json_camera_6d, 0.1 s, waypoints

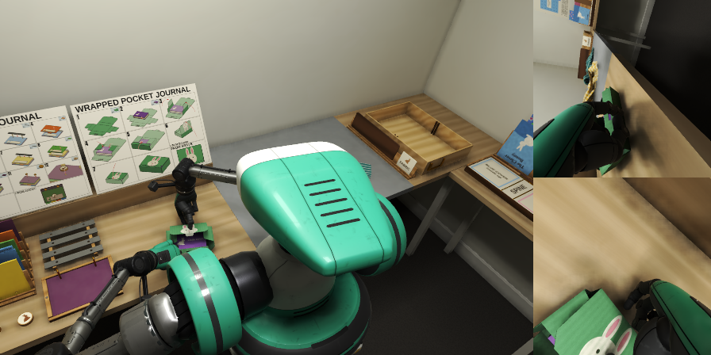R -271 167 1313, 24 96 12, -42 0 91, 41, tips 15 8 118, 15 85 118, 6 44 74, -10 40 66, -21 39 59. L -313 261 1227, -25 18 95, -92 25 -29, 0, tips 32 -78 95, 29 -110 122, 5 -40 64, -10 -38 59, -22 -38 54. Base. Camera 1066, 10 -74 -67
{"right": {"position": [-0.271, 0.167, 1.313], "rotation": [-0.873, 0.268, -0.407, -0.423, -0.005, 0.906], "gripper": 0.041, "thumb": [0.015, 0.008, 0.118], "index": [0.015, 0.085, 0.118], "middle": [0.006, 0.044, 0.074], "ring": [-0.010, 0.040, 0.066], "little": [-0.021, 0.039, 0.059]}, "left": {"position": [-0.313, 0.261, 1.227], "rotation": [0.287, 0.952, -0.103, -0.924, 0.246, -0.292], "gripper": 0.000, "thumb": [0.032, -0.078, 0.095], "index": [0.029, -0.110, 0.122], "middle": [0.005, -0.040, 0.064], "ring": [-0.010, -0.038, 0.059], "little": [-0.022, -0.038, 0.054]}, "base": [0.000, 0.000, 0.000]}

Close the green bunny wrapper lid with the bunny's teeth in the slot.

{"right": {"position": [-0.267, 0.175, 1.301], "rotation": [-0.874, 0.264, -0.408, -0.432, -0.034, 0.901], "gripper": 0.042, "thumb": [0.015, 0.008, 0.118], "index": [0.015, 0.086, 0.118], "middle": [0.006, 0.044, 0.074], "ring": [-0.010, 0.040, 0.067], "little": [-0.021, 0.039, 0.059]}, "left": {"position": [-0.315, 0.255, 1.231], "rotation": [0.302, 0.947, -0.106, -0.918, 0.259, -0.299], "gripper": 0.000, "thumb": [0.032, -0.078, 0.095], "index": [0.029, -0.110, 0.122], "middle": [0.005, -0.040, 0.064], "ring": [-0.010, -0.038, 0.059], "little": [-0.021, -0.038, 0.054]}, "base": [0.000, 0.000, 0.000]}
